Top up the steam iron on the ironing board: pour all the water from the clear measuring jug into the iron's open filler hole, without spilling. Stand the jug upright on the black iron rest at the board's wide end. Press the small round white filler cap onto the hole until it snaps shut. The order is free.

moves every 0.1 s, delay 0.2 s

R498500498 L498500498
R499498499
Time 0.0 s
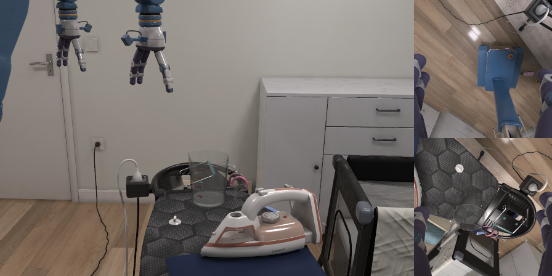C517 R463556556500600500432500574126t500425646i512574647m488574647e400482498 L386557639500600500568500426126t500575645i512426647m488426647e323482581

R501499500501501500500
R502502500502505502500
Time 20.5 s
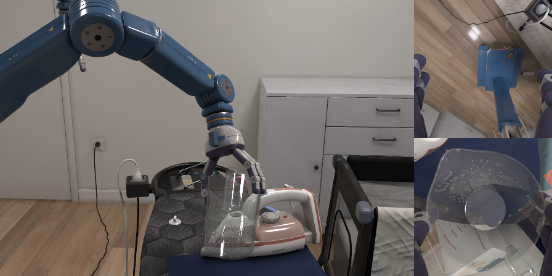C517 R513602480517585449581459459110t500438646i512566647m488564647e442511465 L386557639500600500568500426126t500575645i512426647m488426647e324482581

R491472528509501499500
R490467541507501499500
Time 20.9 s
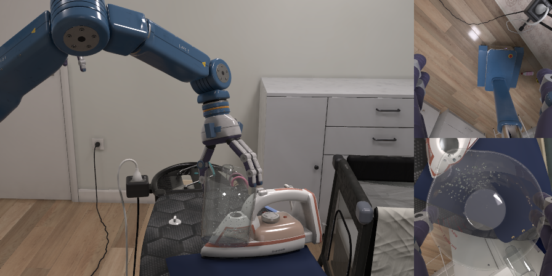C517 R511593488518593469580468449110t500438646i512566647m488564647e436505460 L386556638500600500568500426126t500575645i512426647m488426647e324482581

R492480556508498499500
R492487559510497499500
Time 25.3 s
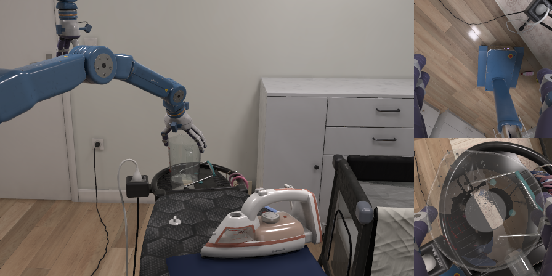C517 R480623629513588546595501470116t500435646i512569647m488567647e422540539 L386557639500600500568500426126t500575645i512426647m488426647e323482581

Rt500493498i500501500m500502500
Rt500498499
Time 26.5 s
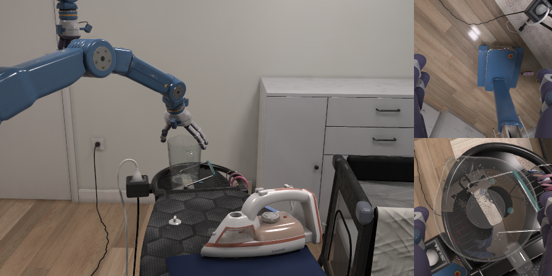C517 R479617626513588546595501470126t500425645i512574647m488574647e420530537 L386557639500600500568500426126t500575645i512426647m488426647e323482581

R490485453485491491500t500506500i500494500m500494500
R491497442479488488500t500512500i500488500m500488500
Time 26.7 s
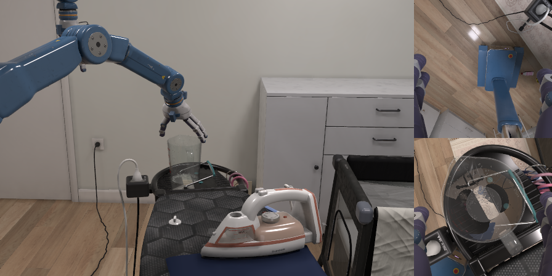C517 R479610621515589544596497472126t500425645i512574647m488574647e417521535 L386557639500600500568500426126t500575645i512426647m488426647e324482581

R494504437476486487500t500512500i500489500m500489500
R498508436477487489500t500510499i500490499m500490499
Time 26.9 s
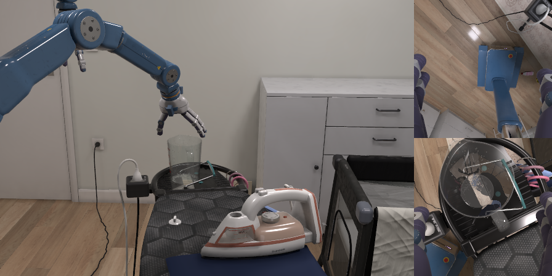C517 R478607611520592534597486480125t500428646i512570647m488570647e413513533 L386557639500600500568500426126t500575645i512426647m488426647e324482581

R499512436478488493500t500507500i500490500m500489500
R499517437481491497500t500506500i500489500m500489500
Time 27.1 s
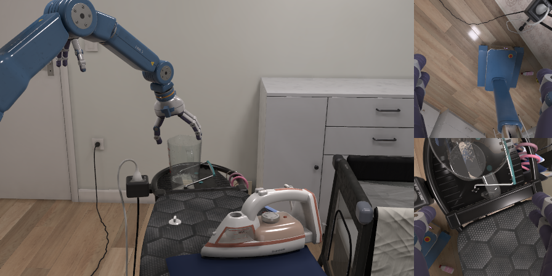C517 R477609597526594520596474494109t500437646i512562647m488562647e411508530 L386557639500600500568500426126t500575645i512426647m488426647e324482581

R500520438484494501500t500505500i500488500m500488500
R500524438489498505500t500506500i500489500m500489500
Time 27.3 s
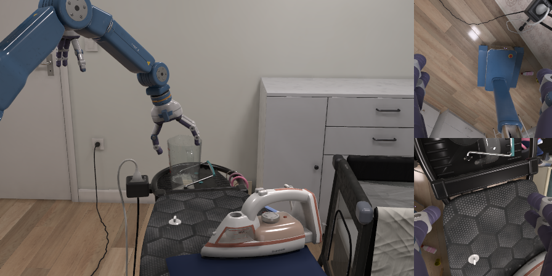C517 R477611586529595511596471503101t500440646i512558647m488558647e411507529 L386557639500600500568500426126t500575645i512426647m488426647e324482581

R501527440493502509500t500507500i500489500m500489500
R501530441497507512500t500508500i500488500m500488500
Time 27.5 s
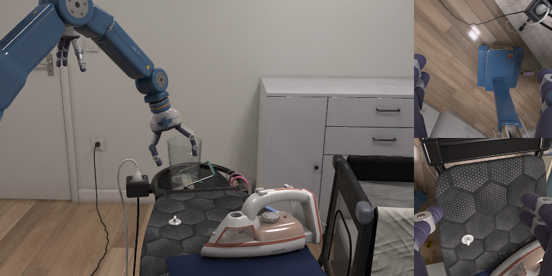C517 R477616573528596502595472511090t500443646i512551647m488551647e413505526 L386557639500600500568500426126t500575645i512426647m488426647e324482581

R502531443501510513500t500509500i500488500m500488500
R501529449503512512500t500509500i500488500m500488500
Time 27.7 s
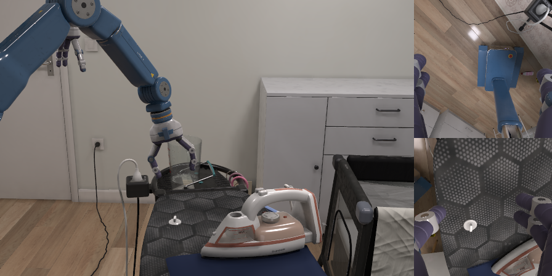C517 R477623557519598496598481510077t500448646i512543647m488542647e424506516 L386557639500600500568500426126t500575645i512426647m488426647e323482581

R500525458503512510500t500509500i500488500m500488500
R500516472502509507500t500509500i500488500m500488500
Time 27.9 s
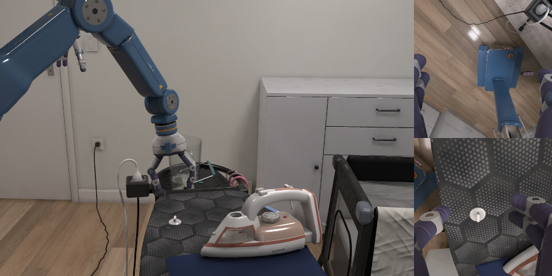C517 R478628548511599497599489505068t500452646i512537647m488537647e429507511 L386557639500600500568500426126t500575645i512426647m488426647e323482581

R499507485501505503500t500512500i500494500m500494500
R499501493t500512500i500494500m500495500
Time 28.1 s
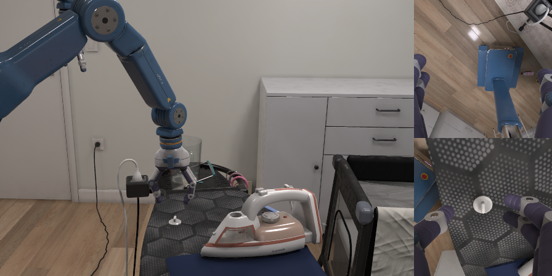C517 R478635538501600500600499494053t500459646i512529647m488528647e438511500 L387557638500600500568500426126t500575645i512426647m488426647e323482581

Rt500512500
Rt500503499i500496499m500496499
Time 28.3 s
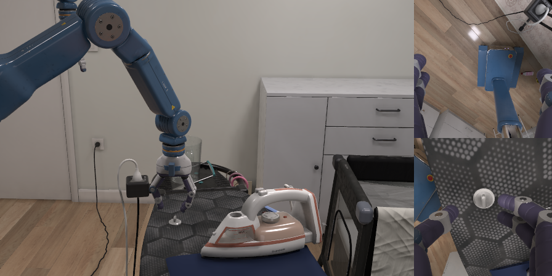C517 R478636537499600501600501492044t500464646i512525647m488524647e439512499 L387557638500600500568500426126t500575645i512426647m488426647e323482581

Rt500510497i500490497m500490497
Rt500504499i500497499m500497499
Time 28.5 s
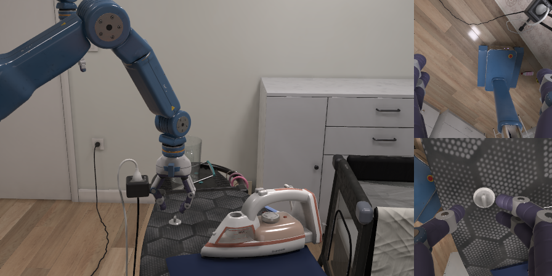C517 R478636536500600500600500491032t500473646i512522647m488522647e439512498 L386557639500600500568500426126t500575645i512426647m488426647e323482581

Rt500512497i500493498m500493498
Rt500500501i500503501m500503501
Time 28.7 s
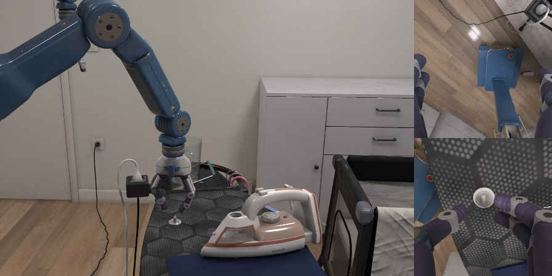C517 R478636536500600500600500492024t500476644i512517645m488517645e439512498 L386557639500600500568500426126t500575645i512426647m488426647e323482581

R500498497i500505501m500505501
Rt500496502m500506502
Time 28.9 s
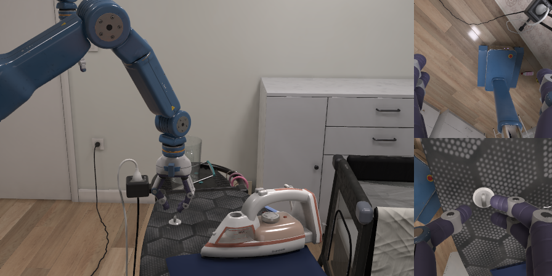C517 R478636536500600500600500492020t500479644i512516645m488516645e439512499 L386557639500600500568500426126t500575645i512426647m488426647e323482581

hold
hold
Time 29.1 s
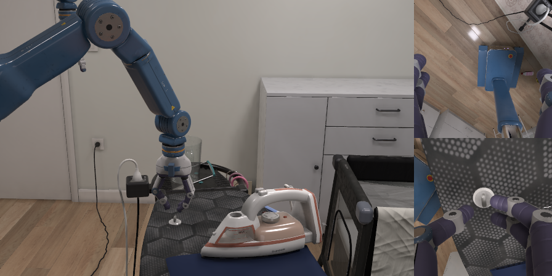C517 R478636536500600500600500492023t500479645i512519646m488519646e439512498 L386557639500600500568500426126t500575645i512426647m488426647e323482581

R499500496500499500500t500504500i500496500m500495500
R499503496t500505500
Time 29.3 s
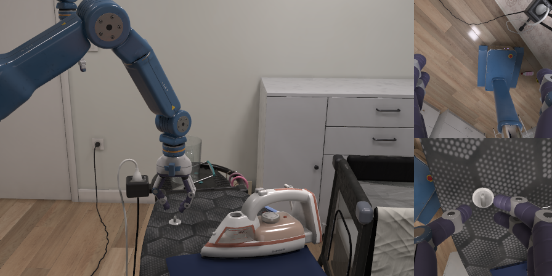C517 R478636536500600500600500492026t500478645i512521646m488521647e439512498 L386557639500600500568500426126t500575645i512426647m488426647e323482581

R499508496499498500500m500495500
R499512496499496500500t500501500i500500501m500499500
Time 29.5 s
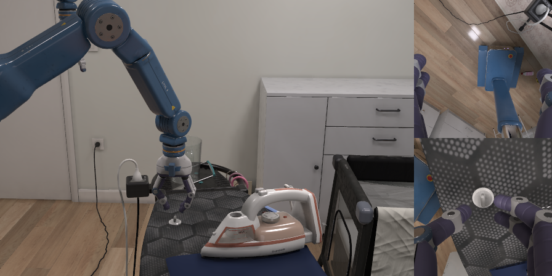C517 R478636536500600501600500493023t500479645i512519646m488519647e439512498 L386557639500600500568500426126t500575645i512426647m488426647e323482581

R498513496t500504499i500497500m500496499
R498510496500499499500t500502500i500499500m500498500
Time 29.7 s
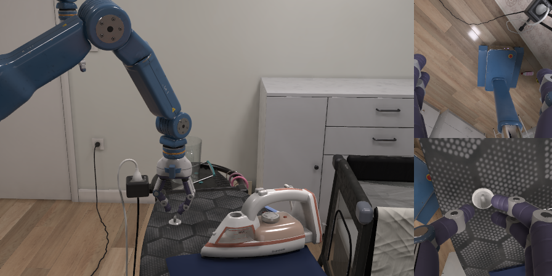C517 R478639536499600500600501495018t500482645i512517646m488516647e440514500 L386557639500600500568500426126t500575645i512426647m488426647e323482581

R499506497t500506498i500496498m500495498
R499502497t500501500i500499500m500499500
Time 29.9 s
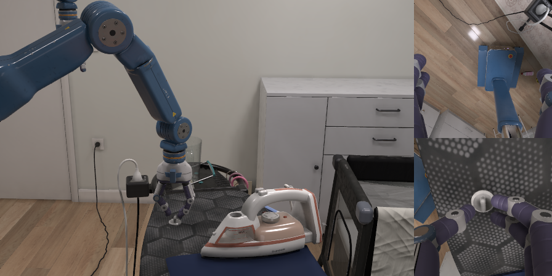C517 R478641536499600500600501496017t500482645i512517647m488516647e440515500 L386557639500600500568500426126t500575645i512426647m488426647e323482581

Rt500499501m500502501
Rm500503501
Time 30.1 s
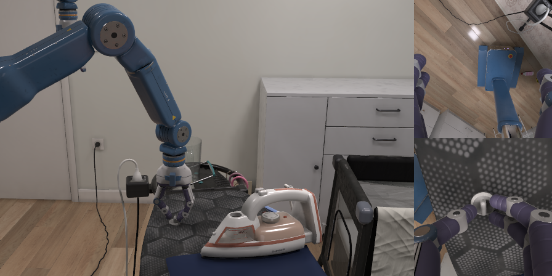C517 R478643536500600500600500497013t500485645i512515646m488514646e441516501 L386557639500600500568500426126t500575645i512426647m488426647e323482581

Rt500503501i500496501m500496501
Rt500505500m500495500
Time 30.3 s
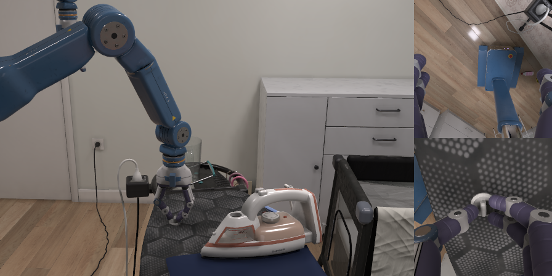C517 R478643536500600500600500497013t500485645i512515646m488514646e441516501 L386557639500600500568500426126t500575645i512426647m488426647e323482581

Rt500505500i500495500m500494500
Rt500505500i500494500m500494500
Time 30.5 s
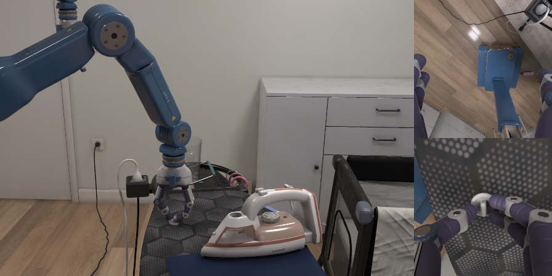C517 R478643536500600500600500497011t500486646i512514647m488513647e441516501 L386557639500600500568500426126t500575645i512426647m488426647e323482581

Rt500501500i500494500m500494500
Rt500503499i500498499m500498499
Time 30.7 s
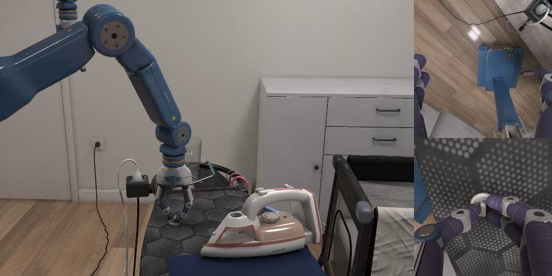C517 R478643536500600500600500497005t500489646i512511647m488510647e441516501 L386557639500600500568500426126t500575645i512426647m488426647e323482581

R499500496t500507496i500496497m500495497
Rt500512494i500493496m500493496
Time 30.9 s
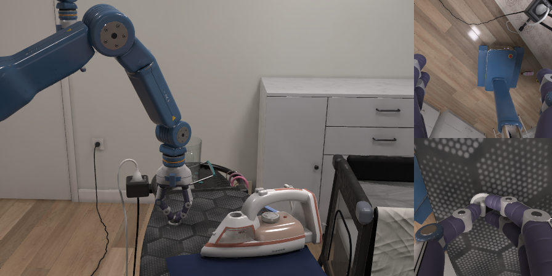C517 R478643536500600500600500497004t500489646i512510648m488509648e441516501 L386557639500600500568500426126t500575645i512426647m488426647e323482581

hold
Ri500492496m500492496
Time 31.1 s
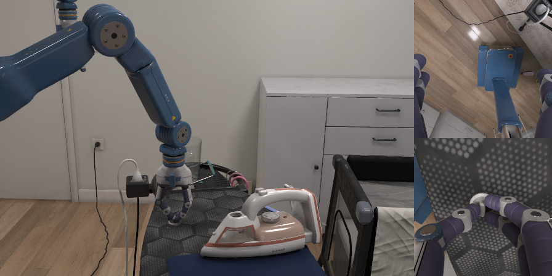C517 R478643536500600500600500497003t500489646i512510647m488509647e441516501 L386557639500600500568500426126t500575645i512426647m488426647e323482581

Ri500492497
hold
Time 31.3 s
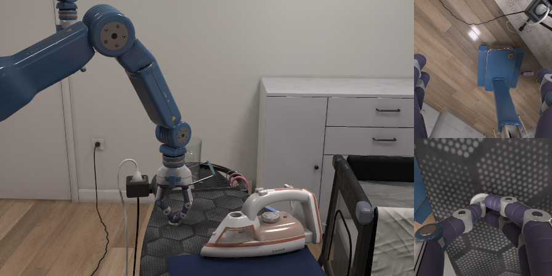C517 R478643536500600500600500497002t500490645i512510647m488508647e441517501 L386557639500600500568500426126t500575645i512426647m488426647e323482581

Rm500492497
R499498497
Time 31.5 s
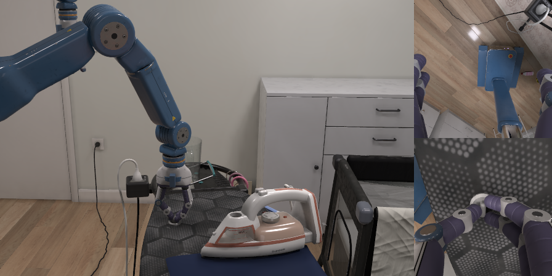C517 R478643536500600500600500497002t500490645i512510646m488508646e441517501 L386557639500600500568500426126t500575645i512426647m488426647e323482581

R499497497500501500500
R500494496500503500500
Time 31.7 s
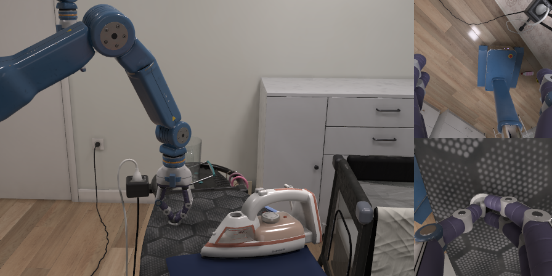C517 R478643536500600500600500497002t500490645i512510646m488508646e441516501 L386557639500600500568500426126t500575645i512426647m488426647e323482581

R502486493500507500500
R505477490499511500500
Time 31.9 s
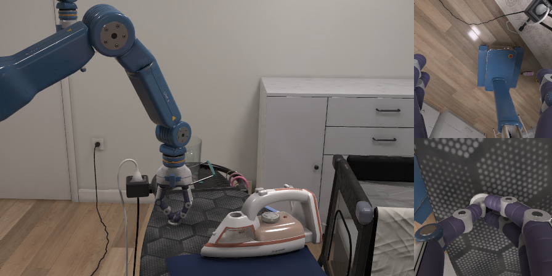C517 R478643536499600500600501496002t500490645i512510647m488508647e441516500 L386557639500600500568500426126t500575645i512426647m488426647e323482581

R509466484499517500500
R514459479499523500500
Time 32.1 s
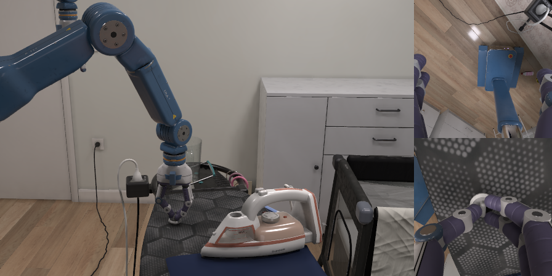C517 R479639535499600501599501490002t500490645i512510647m488508647e441513497 L386557639500600500568500426126t500575645i512426647m488426647e323482581

R518459474499525500500
R523459470499527499500
